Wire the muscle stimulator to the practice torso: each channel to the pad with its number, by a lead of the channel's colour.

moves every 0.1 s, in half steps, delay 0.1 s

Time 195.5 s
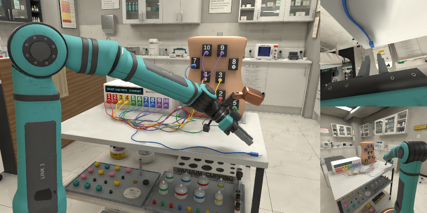C516 R583593450574563476531500595021

R513522493
R525548490500498500500
R525558490
R513546493500498500500
R500524496
R498508498
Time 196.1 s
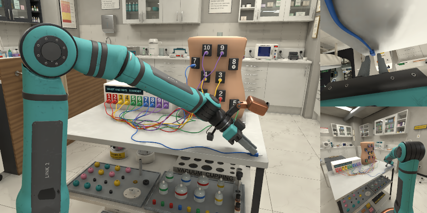C516 R587602449574563476531500595021

hold
hold
R498496498500500500479
hold
hold
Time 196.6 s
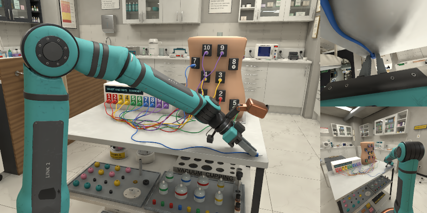C516 R587603449574563476530500595012

hold
R496480502500492500500
R491446507500480500500
R489418519502468500500
R492410534502460500500
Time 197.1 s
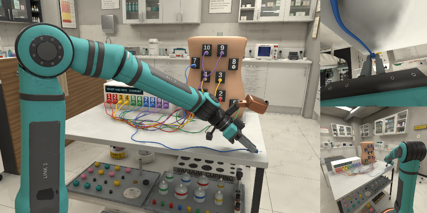C516 R586598450575563482523501597012

R499416548502456500500
R506428561500454500500
R509432567502454498500
R511438571502454498500
R511436571502454498500
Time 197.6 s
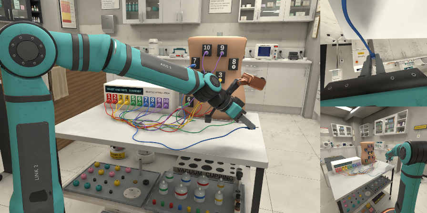C516 R587580463577563509488501599012

R509438573502454500500
R507440573502454500500
R507440571502454500500
R507442569502452500500
R505444569502452500500
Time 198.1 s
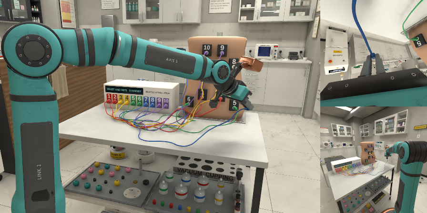C516 R589567480569563535454501589012

R505448569502452500500
R503450566502454500500
R502452564502454500500
R502456564502454500500
R502458562502452500500
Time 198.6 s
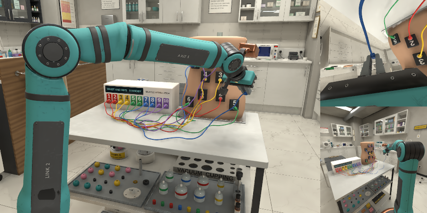C516 R590555495552563558425501566012

R502460560502452502500
R502460558502454502500
R500462558500454502500
R500464556500454500500
R500462556500454500500
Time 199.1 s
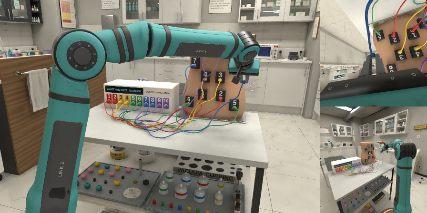C516 R591546509528563572406501535012

R500462556502454502500
R500462556502454502500
R498468560502456502500
R495476570502462502500
R491484570500472502500
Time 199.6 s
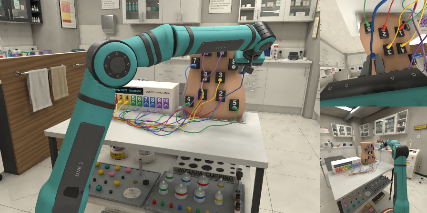C516 R592539523500563578400500500012

R492492558500484500500
R494496536
R495496516502498500500
hold
hold
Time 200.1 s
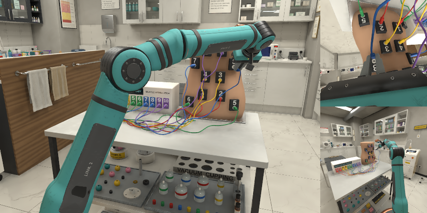C516 R591538534492563577401500490012

hold
hold
R504490504
R509484513
R507486519502500500500
R503492520
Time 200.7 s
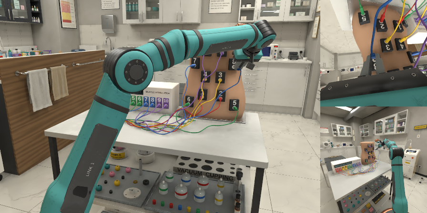C516 R592537535492563577401500490012

R496494522
R496496524
R494496524
R494496522
R494494522
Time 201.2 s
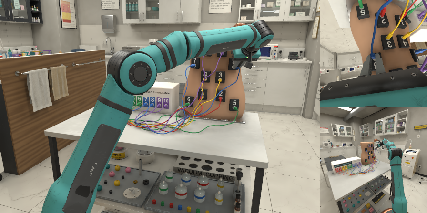C516 R592536541492562578401500490012

R494496524
R494498526
R496498526
R496498522
hold
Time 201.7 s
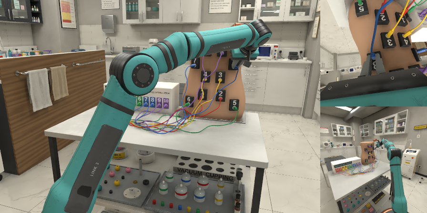C516 R591536544492564577401499490012

hold
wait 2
R498498504
R498498498
R498498498
R498498498502500500512
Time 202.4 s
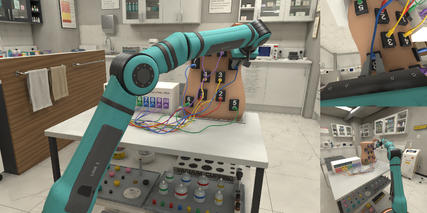C516 R591536545492563577401500490012

hold
hold
hold
R499492492
R500480476
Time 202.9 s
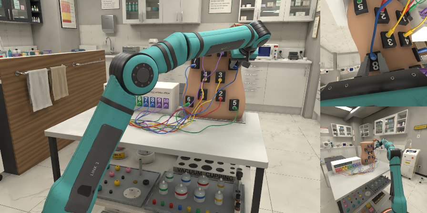C516 R591536545492562578401500490024

R501464456500500500540
R505442428500500500540
R506428410500500500540
R509424396500500500540
R510424390500500500540
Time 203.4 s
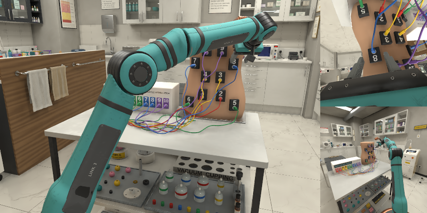C516 R593526532492562578401500490075

R510430390500500500524
R509432394
R506442410
R505454430
R501472458
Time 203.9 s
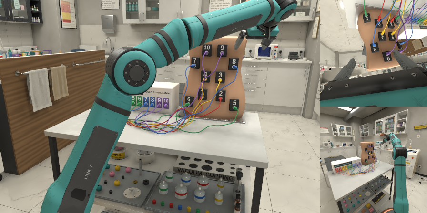C516 R595512510492562578401500490110

R500484478
hold
hold
hold
hold
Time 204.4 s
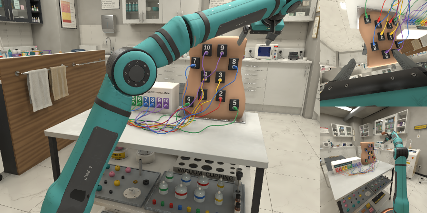C516 R595508505492562578401500490110

hold
hold
hold
hold
hold
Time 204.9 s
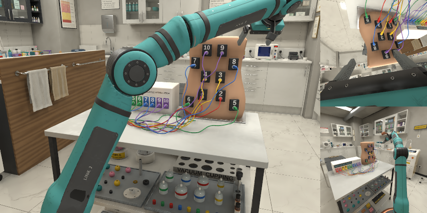C516 R595509505492562578401500490110

done
